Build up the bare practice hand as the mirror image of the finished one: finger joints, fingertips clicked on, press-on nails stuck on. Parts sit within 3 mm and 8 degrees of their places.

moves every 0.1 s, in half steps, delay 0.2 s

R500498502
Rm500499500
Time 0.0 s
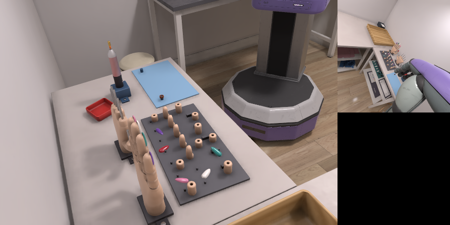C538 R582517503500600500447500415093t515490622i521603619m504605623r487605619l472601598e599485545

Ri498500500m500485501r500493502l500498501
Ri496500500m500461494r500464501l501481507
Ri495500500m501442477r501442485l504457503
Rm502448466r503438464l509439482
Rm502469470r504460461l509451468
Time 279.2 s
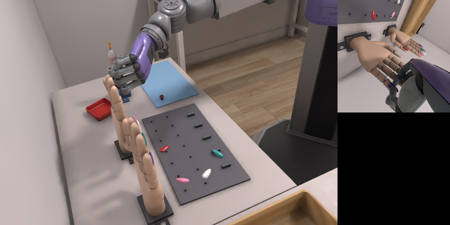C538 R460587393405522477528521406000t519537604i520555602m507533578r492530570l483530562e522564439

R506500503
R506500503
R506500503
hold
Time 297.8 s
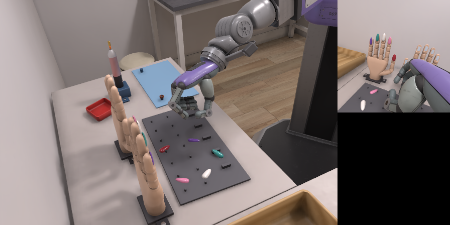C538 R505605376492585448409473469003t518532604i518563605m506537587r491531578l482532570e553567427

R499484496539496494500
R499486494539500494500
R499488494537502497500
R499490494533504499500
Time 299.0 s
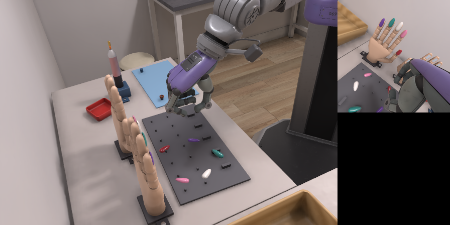C538 R505602375499600499405499467003t518532604i518563605m506537587r491531578l482532570e549551405

hold
hold
R503504505498516500500
R505510507496532501500
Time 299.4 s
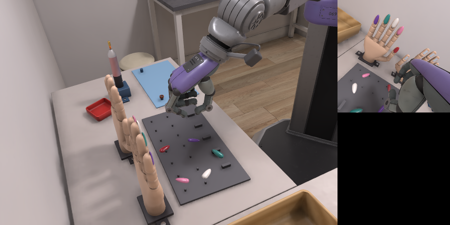C538 R505603376499600497403498475003t518532604i518563605m506537587r491531578l482532570e550552405

R505514507495540503500
R505514507495540503500
R505514509493540503500
R505514509494540501500
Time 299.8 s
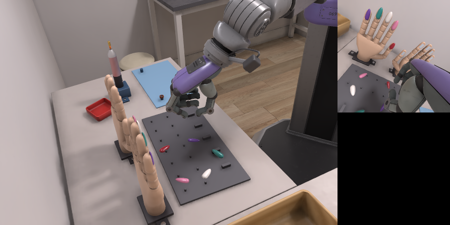C538 R505605377497600495400497493003t518532604i518563605m506537587r491531578l482532570e552554402

R505514509494538501500
R505514509496538501500
R505514509495540503500
R505514507493540503500
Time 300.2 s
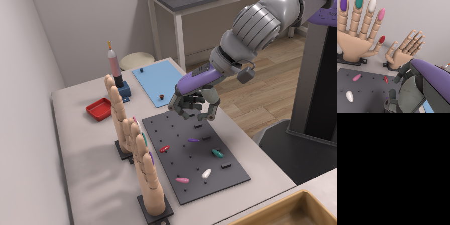C538 R506608378494599492402496521003t518532604i518563605m506537587r491531578l482532570e554558398

R505514507494540501500
R505514509494540501500
R505514509496540501500
R505514507496540501500
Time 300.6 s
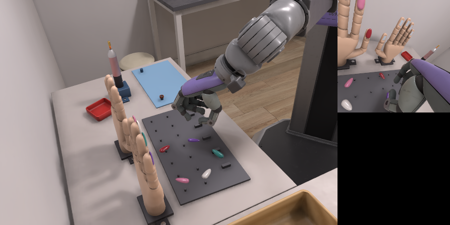C538 R507611379490599490412496548003t518532604i518563605m506537587r491531578l482532570e555561393

R505514507496540501500
R505514507494538501500
R505514507494538501500
R503514507494540501500
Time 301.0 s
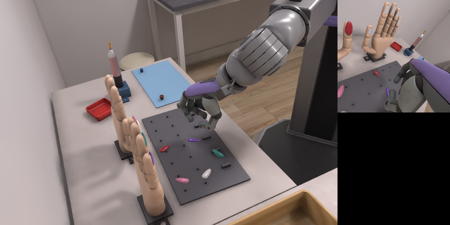C538 R508614381486598490429497571003t518532604i518563605m506537587r491531578l482532570e554563388

R503514509495540503500
R503514509495540503500
R503514507494538501500
R503514507494540501500
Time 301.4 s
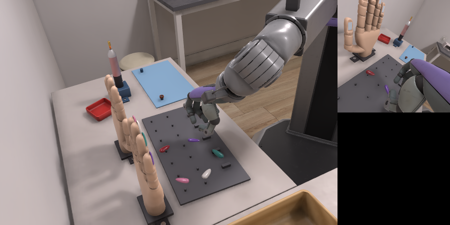C538 R508617382481598490452500588003t518532604i518563605m506537587r491531578l482532570e551566383

R503514509494540501500
R503514509494538501500
R503514507494538501500
R501514504494538501500
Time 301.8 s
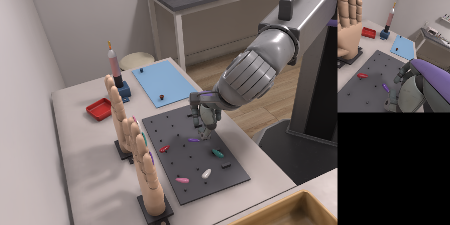C538 R509620383477597492478503598003t518532604i518563605m506537587r491531578l482532570e546568380

R501512506496536501500
R499510506496532501500
R499508504496524501500
R498506502498516500500
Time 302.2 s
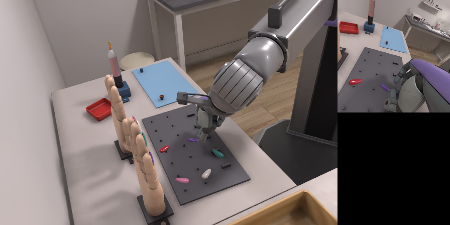C538 R509624384474596494505507600003t518532604i518563605m506537587r491531578l482532570e541571378

R500502502
hold
hold
hold
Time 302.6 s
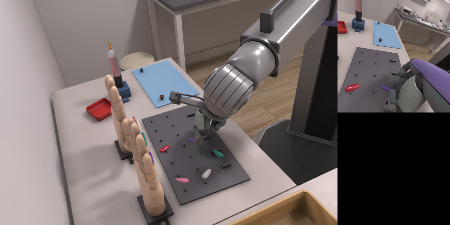C538 R509625385473596496517509598003t518532604i518563605m506537587r491531578l482532570e538572377

R488508502498500500500
R477516505
R477520505
R485520504
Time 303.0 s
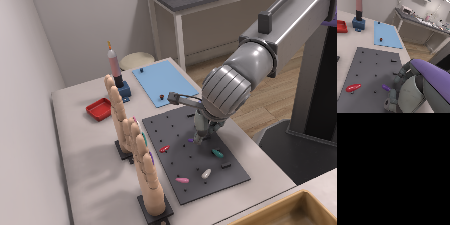C538 R507626385473596496517509598003t518532604i518563605m506537587r491531578l482532570e537572377

R493516503
R498512502
R500510502
R502508502
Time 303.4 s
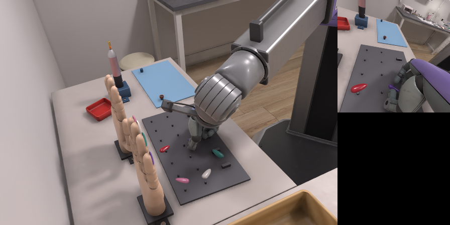C538 R505630385473596496517509598003t518532604i518563605m506537587r491531578l482532570e534576377

hold
R500506500
Rt500503500i500499501
Rt500505500i500497501
hold
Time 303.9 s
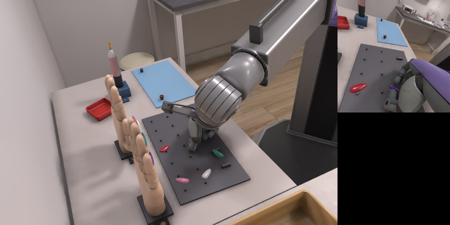C538 R505631386473596496517509598002t518532604i519562603m506537587r491531578l482532570e534577377

Rt500504500i500497501
Ri500497501
Ri500497500
Rt500498500i500500501
Rt500501499i501498499m500499498r500499498l501500499
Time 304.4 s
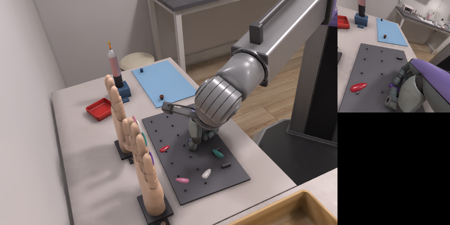C538 R505631385473596496517509598000t518537603i519557603m506537587r491531578l482532570e534577377

Rt500504498i501496498m500498496r500499496l502499496
Rm500498496
Rt500505498i501495498m500498496r500499496l502499496
Rm500498496r500499496l501499496
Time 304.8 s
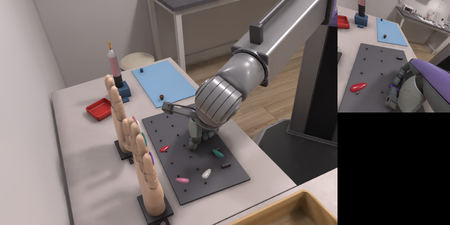C538 R505631385473596496517509598000t518537603i520556603m506535584r491531576l482532568e534577377

Rm500498496r500499496l501499496
Rm500499496r500499496l501499496
Rm500499496r500499496l501500496
Rm500499496r500499496
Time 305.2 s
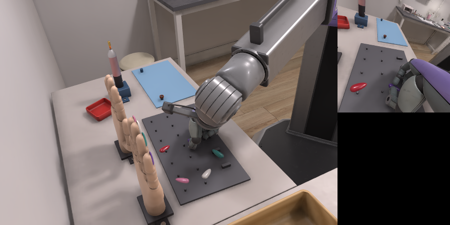C538 R505631385473596496517509598000t519538603i520556603m506533579r491530572l483530562e534577377

Rm501499496r500499496l500500498
Rm501499496r500500496l500500498
Rt500503498i500496498m500500496r500500496
Rt499502499l500501500
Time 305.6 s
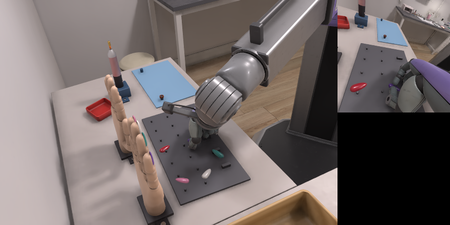C538 R505631385473596496517509598000t519538603i520556603m507532575r492528568l483530559e534577377

R500502502m500501499r500501498l500501502
R500500502i500497499m500501502
R500498502t500501499m500501503r500501500l501500503
R500494502m500500503l501500503
R500492502m500500503r500500501l501500504
R500490502t500501499m500500503r500500501l500500504
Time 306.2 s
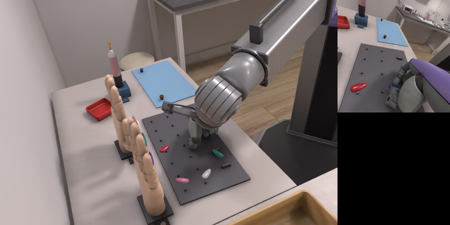C538 R505631385473596496517509598000t518538604i520557603m507533574r492529567l483531559e534577377

R500486500r500500501
R500484500m500501502
R502488502
R502494502
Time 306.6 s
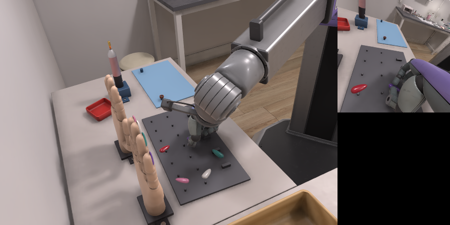C538 R505629385473596496517509598000t518538604i520557603m507533577r492529570l483531562e534575377

hold
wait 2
R500494502498496502500
R500488502497490504500
R497484504497480506500
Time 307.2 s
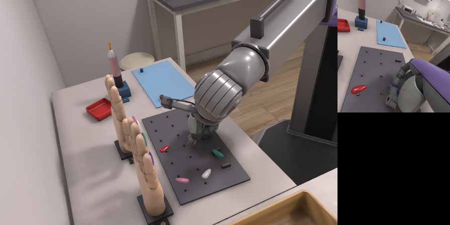C538 R505628385473596496517509598000t518538604i520557603m507534578r492529570l483531562e534574377

R495482505497474508500
R493480507497468510500
R493480507499462510500
R491480509500460510500
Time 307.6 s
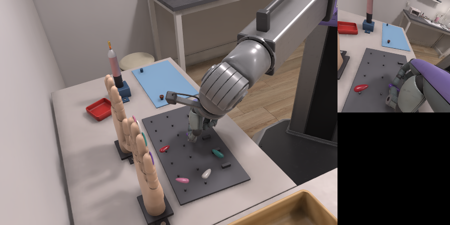C538 R504626385471595490505511599000t518538604i520557603m507534578r492529570l483531562e538572380

R489480508500460512500
R487480508502460512500
R487480508504462511500
R487480508506462511500
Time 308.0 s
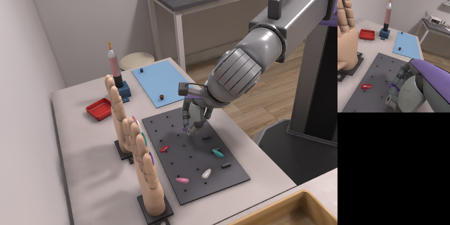C538 R502622386468593482477511597000t518538604i520556603m507534578r492529570l483531562e545569387

R487482508508462511500
R487482506508462513500
R487482506510462514500
R487482506512464514500
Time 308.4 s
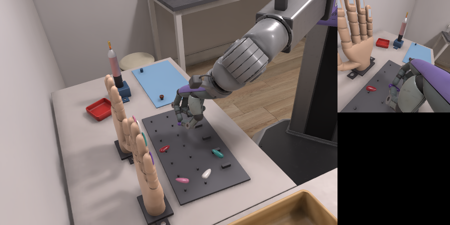C538 R499618387467591477451504587000t518538604i520556603m507534578r492529570l483531562e549568394

R487482506514464512500
R487482506514464512500
R487482508514464512500
R487484508516466515500
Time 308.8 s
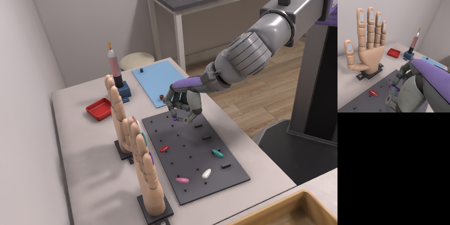C538 R496614388465591476430492571000t518538604i520556603m507534578r492529570l483531562e553569401

R485484506516466515500
R485484504518466513500
R487482506518468513500
R487482506520468515500
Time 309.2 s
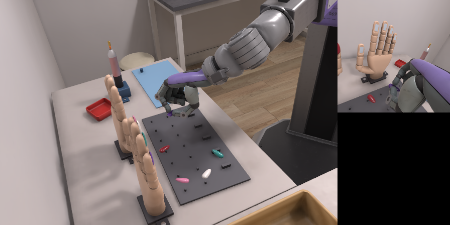C538 R493611389463590477416478550000t518538604i520556603m507534578r492529570l483531562e554569407

R487484506520468515500
R487484504520470515500
R485484506522470515500
R485484506522470517500
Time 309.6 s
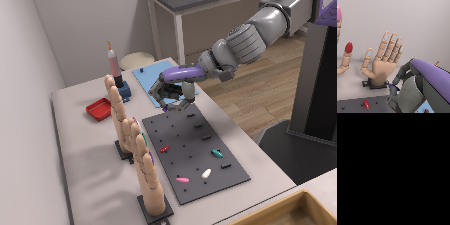C538 R490608390459589481410464525000t518538604i520556603m507534578r492529570l483531562e554569413

R487486506522470517500
R487486504524472516500
R487486504524472516500
R487484504524472518500
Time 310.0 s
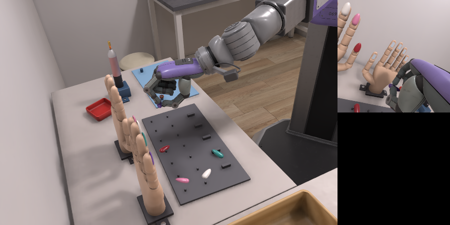C538 R487605391453587486412452499000t518538604i520556603m507534578r492529570l483531562e554570418

R487484506524472518500
R485486506524474518500
R487486504524474518500
R487486504524474518500
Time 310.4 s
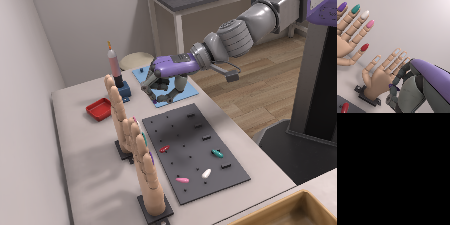C538 R484602392445583491421445473000t518538604i520556603m507534578r492529570l483531562e552570422

R487486506525474520500
R485486506525474520500
R485486506525474520500
R485486506525476520500
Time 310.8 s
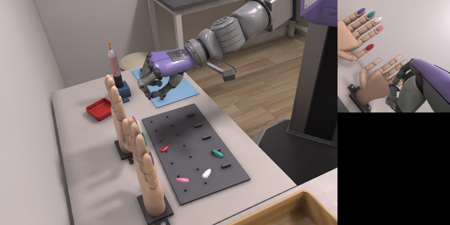C538 R480599393436577494436442450000t518538604i520556603m507534578r492529570l483531562e549571427

R487486506525476520500
R485486506525476520500
R485486504525476520500
R485486506525476520500
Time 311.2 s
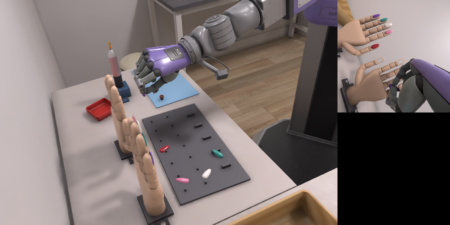C538 R477597394426568495454445430000t518538604i520556603m507534578r492529570l483531562e546571431

R487486506525476520500
R485488506523476520500
R485490506523476522500
R485490506525476522500
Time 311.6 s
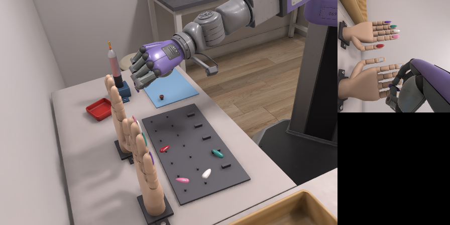C538 R474594395418557493475455414000t518538604i520556603m507534578r492529570l483531562e542570435

R485490504523478522500
R491492503514486514500
hold
R500498502
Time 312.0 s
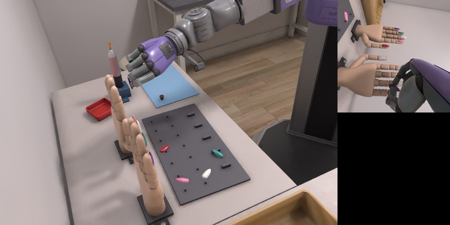C538 R470591395412545488496468405000t518538604i520556603m507534578r492529570l483531562e536570439

hold
hold
R494494501509492507500
R487492504520482517500
R483490506525476522500
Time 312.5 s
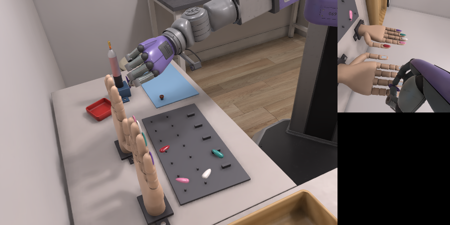C538 R470591395411543487499470405000t518538604i520556603m507534578r492529570l483531562e535570440

R483490504523476524500
R484492502521478521500
R484496500518480517500
R482498499512486512500
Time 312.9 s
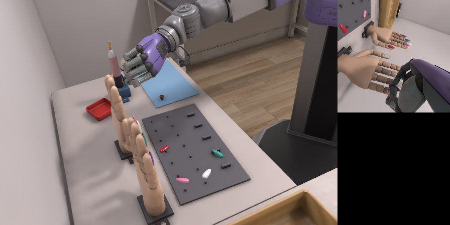C538 R467589396408533480516486402000t518538604i520556603m507534578r492529570l483531562e530568443

R482498497
R488498496502498502500
hold
hold
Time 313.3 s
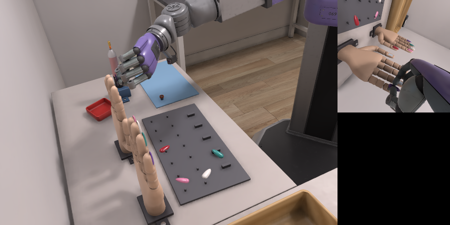C538 R463588395408527473527497404000t518538604i520556603m507534578r492529570l483531562e524568444

hold
hold
hold
R502498500
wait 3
R496496497503498496500
R491496495505498493500
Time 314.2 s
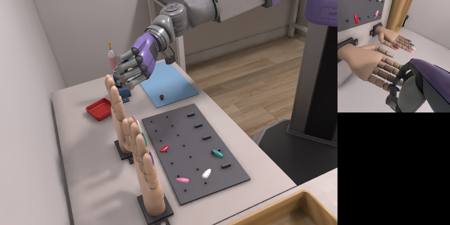C538 R462588395408527473527497404000t518538604i520556603m507534578r492529570l483531562e523568443

R490496497
R492498497
R494498499
R494498499
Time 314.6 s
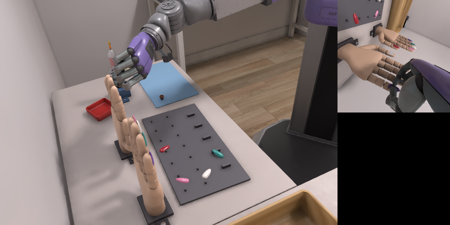C538 R461588394409531473528498404000t518538604i520556603m507534578r492529570l483531562e521566442

R496498499
hold
R498498500
hold
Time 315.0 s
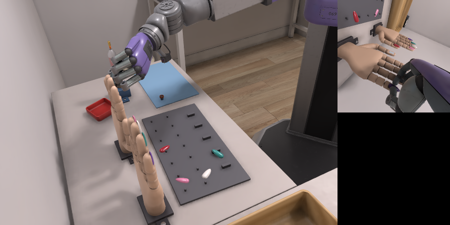C538 R460588393409531473528498404000t518538604i520556603m507534578r492529570l483531562e520566442

hold
hold
hold
R500498500
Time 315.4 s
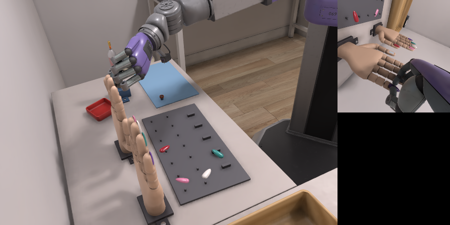C538 R460588393409530473528498404000t519537604i520556603m507534578r492529570l483531562e520566442

R502498500
R504498503
R506498503
Rt500502499i500498499l501500502
R504500501
Rt500502500r499500500
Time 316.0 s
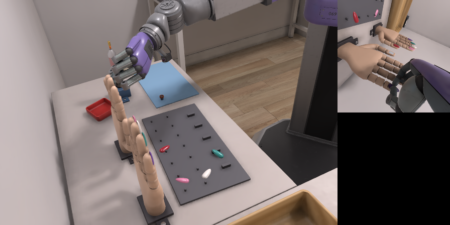C538 R460588394409530473528498404000t518538603i520554602m507534578r492529570l483531562e520566442

Rt499502500i500499500
R502498502
R502498500r500500499
Rt500501500i499500500m500500502r500501500l500501502
R502498502t500497501i499504501m500501503r500501503l500501504
R503498505498500498500t500494501i499508502m499503505r500502504l500501506
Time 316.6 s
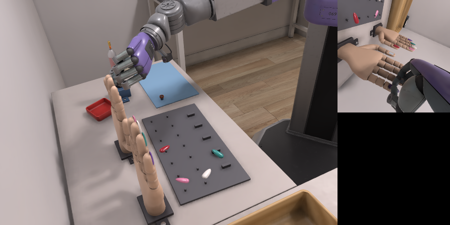C538 R461588394409530473528498404000t518540603i520553602m507534578r492529571l483531563e521566442

Rt500496502i500503501m499503505r500501503l500501506
R510494503500500500500t500498500i500503501m500501503r500501503
R515490506t500497500i499504501m500500502
R521480509t500495501i498506501m500500502r500500502
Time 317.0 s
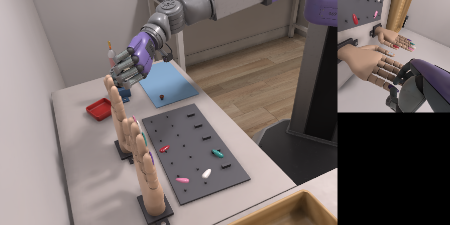C538 R461588394409531472528497404000t517536604i519559604m506536583r492531575l482531568e521566443

R523474511t500495501i499505501
R519478509t500497499m500500502
Rt500499499
R502496500
